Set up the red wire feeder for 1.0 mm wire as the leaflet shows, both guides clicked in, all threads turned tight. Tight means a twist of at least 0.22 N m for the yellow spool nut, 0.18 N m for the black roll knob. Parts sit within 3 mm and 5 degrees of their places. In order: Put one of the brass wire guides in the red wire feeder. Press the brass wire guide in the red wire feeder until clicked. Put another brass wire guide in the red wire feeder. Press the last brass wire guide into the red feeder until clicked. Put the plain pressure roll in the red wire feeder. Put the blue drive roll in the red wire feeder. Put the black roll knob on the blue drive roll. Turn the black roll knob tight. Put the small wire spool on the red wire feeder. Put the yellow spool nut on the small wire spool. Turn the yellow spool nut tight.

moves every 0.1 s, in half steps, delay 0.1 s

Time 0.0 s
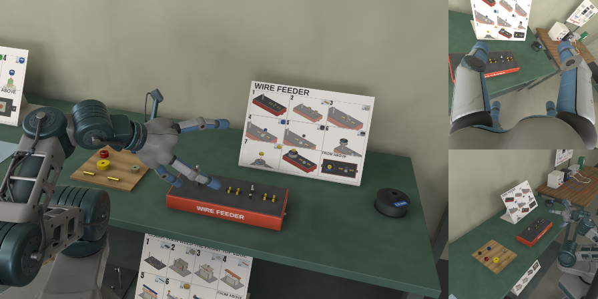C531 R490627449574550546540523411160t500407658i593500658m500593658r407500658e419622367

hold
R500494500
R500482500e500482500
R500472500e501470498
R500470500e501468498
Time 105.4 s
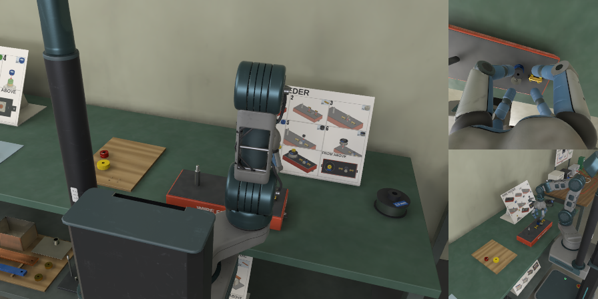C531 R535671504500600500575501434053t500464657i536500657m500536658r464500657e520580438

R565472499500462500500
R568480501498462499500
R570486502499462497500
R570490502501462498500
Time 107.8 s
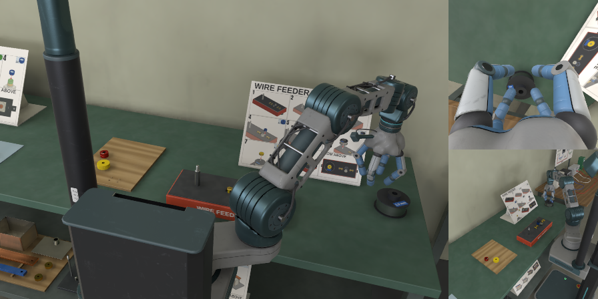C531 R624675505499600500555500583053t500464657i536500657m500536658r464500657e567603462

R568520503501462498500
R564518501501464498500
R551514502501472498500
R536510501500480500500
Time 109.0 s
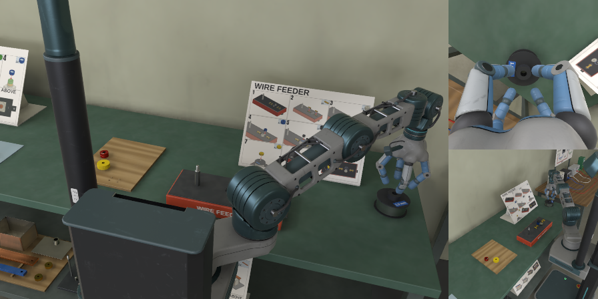C531 R640680505500600500528500596053t500464657i536500657m500536658r464500657e578623468

R500516500e499498502
R500534500
R500542500
R499538502
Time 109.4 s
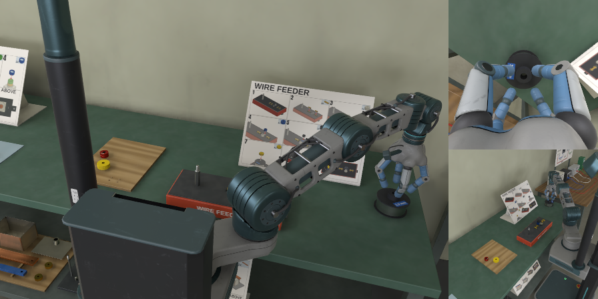C531 R640685505500600500528500596053t500464657i536500657m500536658r464500657e578622467

R499530502
R500520500
R500510500
hold
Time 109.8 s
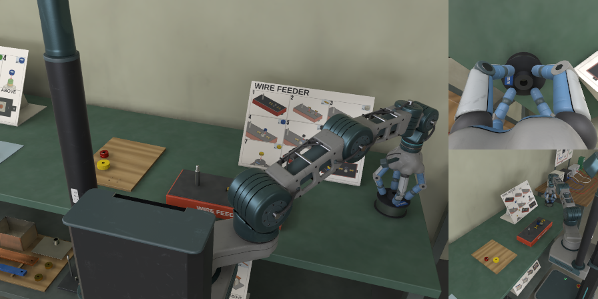C531 R640690505500600500528500596053t500464657i536500657m500536658r464500657e578623467

hold
Rt500506500i495500500m500494500r506500500
Rt500512500i489500500m500488500r512500500
Rt500512500i489500500m500488500
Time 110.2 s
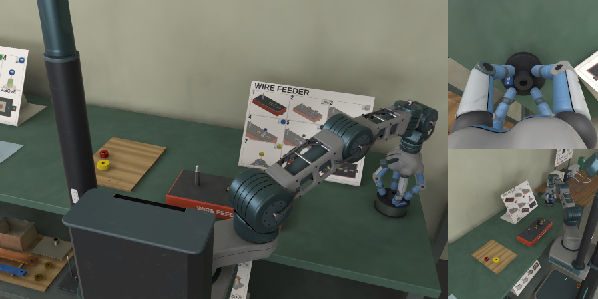C531 R640690505500600500528500596044t500469657i532500657m500532658r468500657e578623467

Rt500511500i488500500m500489500r511500500
Rt500503498i494500497m500494497r506500497
Rt500510494i484500492m500483491r515500492
Rt500517490i474500485m500473484r525500485
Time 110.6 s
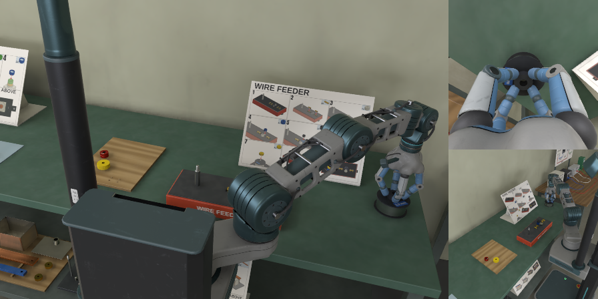C531 R640690505500600500528500596032t500474657i526500657m500525657r475500657e578623467

Rt500518490i473500485m500473484r526500485
Rt500517491m500474485r525500486
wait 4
R500494500
hold
hold
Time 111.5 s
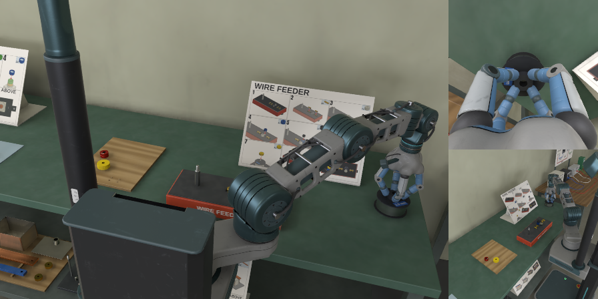C531 R640690505500600500528500596030t500475656i525500656m500524656r476500656e578623467

R494468500500502500500
R486442499500504500500
R463418501500508500500
R438406499500510500500
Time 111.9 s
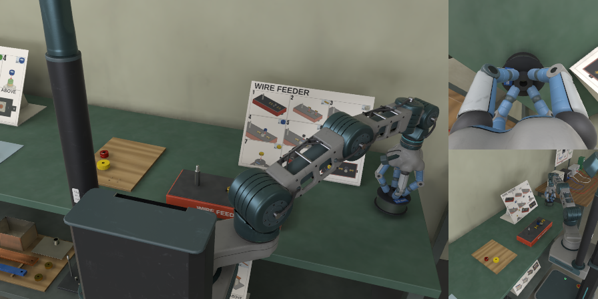C531 R638684505500600500530500595030t500475656i525500656m500524657r476500656e575617466

R419410503500512500500e442412473
R408424501500514500500e438418467
R399440501499512502500e433426468
R394448502499512502500e431436467
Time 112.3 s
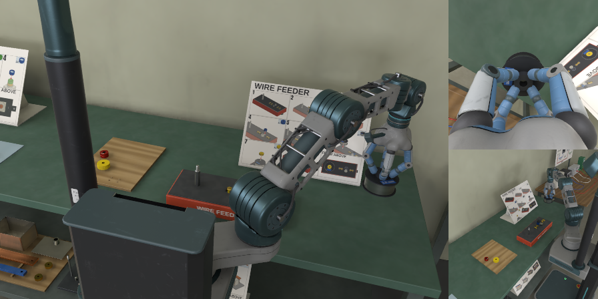C531 R621668506501600500538499592030t500475656i525500656m500524657r476500656e562599460

R392454503499512502500
R392458503499514502500
R389464504499514502500
R386468505499512502500
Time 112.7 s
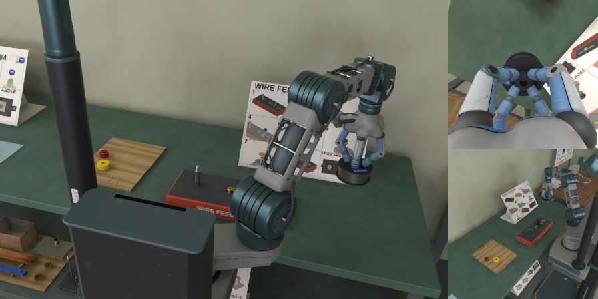C531 R599660507500600500547500588030t500475656i525500656m500524657r476500656e547588453

R386472505499512502500
R387474503499512502500
R387478503499514502500
R386480505499514502500
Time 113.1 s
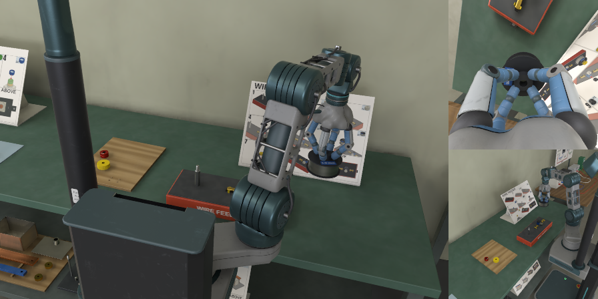C531 R575656508501600500555500584030t500475656i525500656m500524657r476500656e534583446

R386482505499512502500t500516492i473499485r524499486e466488467
R386484505501512503500
R385486503501514503500
R385488504499512502500
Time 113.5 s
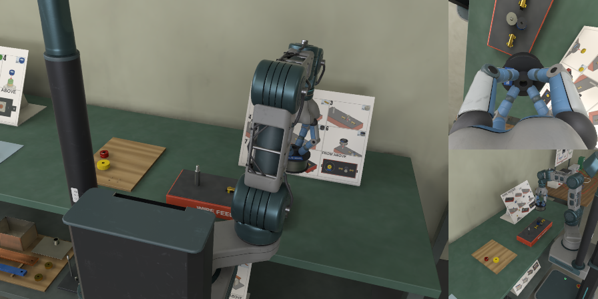C531 R552654508500600500563499578030t500475656i525500656m500524657r476500656e527580440

R384490506499512502500i473499485r524499487
R386490505499512502500
R386492505499512502500i473499485r524499487
R384494506499512502500i473499485r524499487
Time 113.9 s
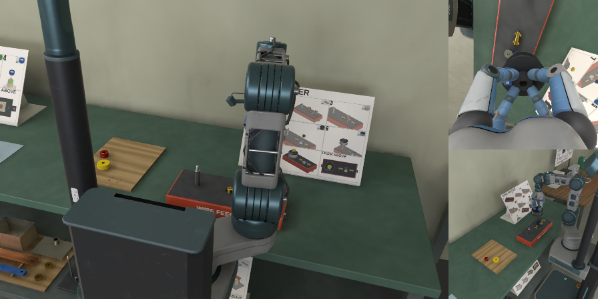C531 R528653509501600500569500572030t500475656i525500656m500524657r476500656e523580437

R384498506499514502500i473499485r524499487
R386498505499514502500i473499485r524499487
R389500504499512502500i473499485r524499487
R393502504502510501500i473499485r524499487
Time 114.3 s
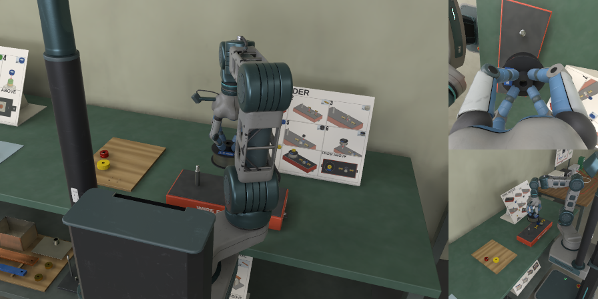C531 R507654510500600500576500566030t500475656i525500656m500524657r476500656e521581440

R413504503502508501500i473499485r524499487
R438502504499506502500i473499485r524498487
R470498501499504502500i473498484m501474485r524498486
R489496500i473498485m501474485r524498487
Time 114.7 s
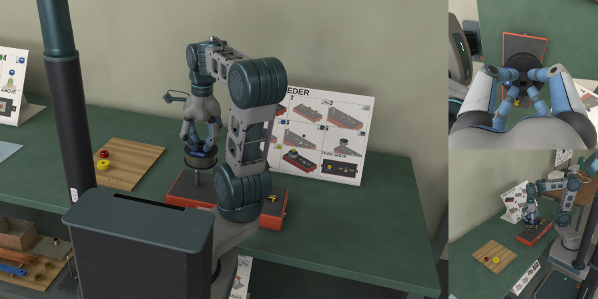C531 R488656511501600500580500560030t500475656i525500656m500524657r476500656e518581446

R496494499i473498485m501474485r524498487
Rt500516493i473498485m501474485r524498487
Ri473498485m501474485r524498487
Ri473498485m501474485r524498487
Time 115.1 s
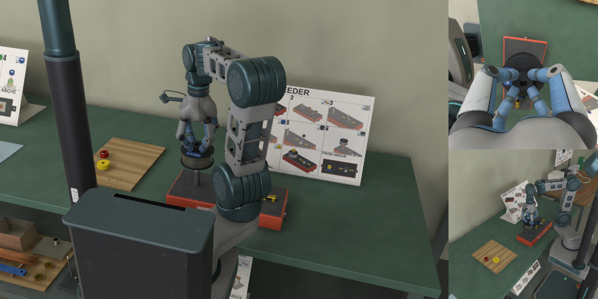C531 R487656511500600500580500560030t500475656i525500656m500524656r476500656e518581446

Ri473498484m501474485r524498486
Ri473498484m501474485r524498486
Ri473498484m501474485r524498486
Ri473498485m501474485r524498487
Ri473498485m501474485r524498487
Ri473498485m501474485r524498487
Ri473498484m501474485r524498486
R500496500i473498484m501474485r524498486
Ri473498484m501474485r524498486
R501494498i473498484m501474485r524498487
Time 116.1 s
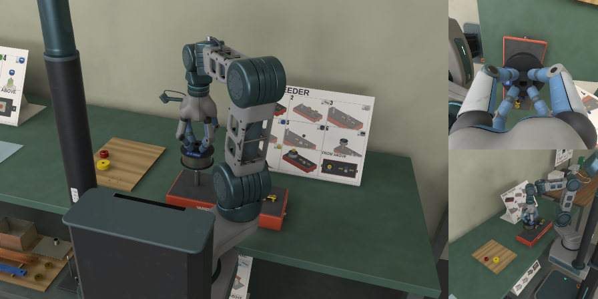C531 R487656511500600500580500560030t500475656i525500656m500524656r476500656e518581446

Ri473498484m501474485r524498487
Ri473498484m501474485r524498487
R501504498i473498484m501474485r524498487
R501522498i473498484m501474485r524498487
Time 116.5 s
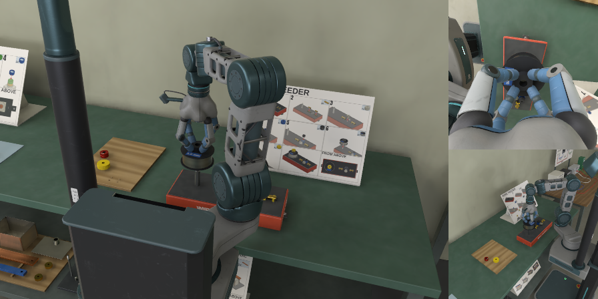C531 R487656511500600500580500560030t500475656i525500656m500524656r476500656e518581446

R501536498i473498484m501474485r524498487
R501536498i473498484m501474485r524497487
R501534498i473498484m501474485r524497487
R501534498i473497484m501474485r524497487
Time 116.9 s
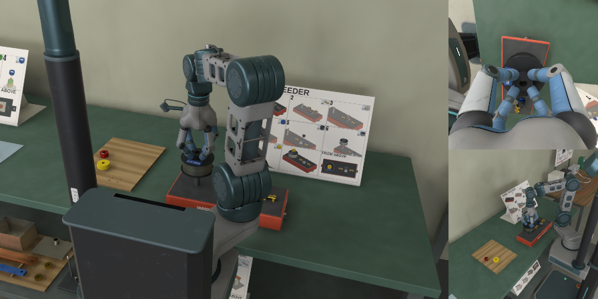C531 R487665511500600500580500560030t500475656i525500656m500524656r476500656e517580448

R500536500i473497484m501474485r524497487
R500536500i473497484m501474485r524497486
R501534498i473497484m501474485r524497487
R501530498i473497484m501474485r524497487
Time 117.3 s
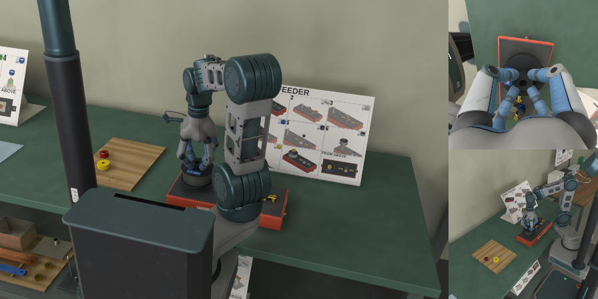C531 R487674511500600500580500560030t500475656i525500656m500524656r476500656e516580451

R501520498i473497484m501474485r524497487
Ri473497484m501474485r524497487
Ri473497485m501474486r524497487
Ri473497484m501474485r524497487
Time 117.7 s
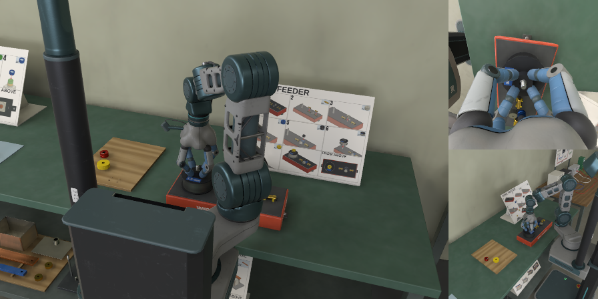C531 R487678511500600500580500560030t500475656i525500656m500524656r476500656e515580452

Ri473497484m501474485r524497487
Ri473497484m501474485r524497487
R500494500i473497484m501474485r524497487
R500498500t500508496i486498493m501486493r513498494
Rt500501500i500500501m500500499r501500500
Rt500498500i502500500m500502500r498500500
Rt500496500i504500500m500504500r496500500
Rt500491500i509500500m500509500r491500500
Rt500490500i510500500m500510500r489500500
Rt500493501i506500501m500507501r492500501
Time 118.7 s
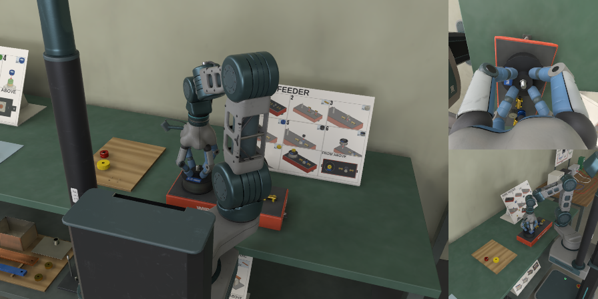C531 R487678511500600500580500560044t500468657i532500657m500531657r470500657e515580452

hold
hold
hold
hold
R498476499t500499500i501500500m500501500r499500500
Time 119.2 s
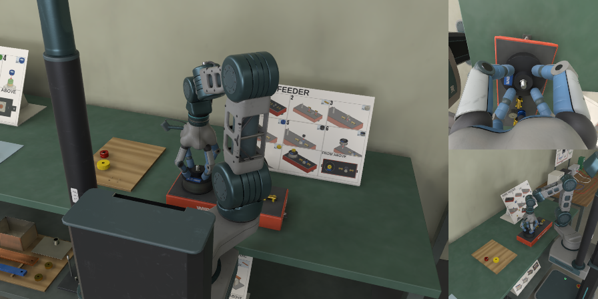C531 R487678511500600500580500560054t500463657i536500658m500536658r464500657e515580452

R496454500500496500500
R483448506500482500500
R466456515498468499500i501500500
R451470522498462499500
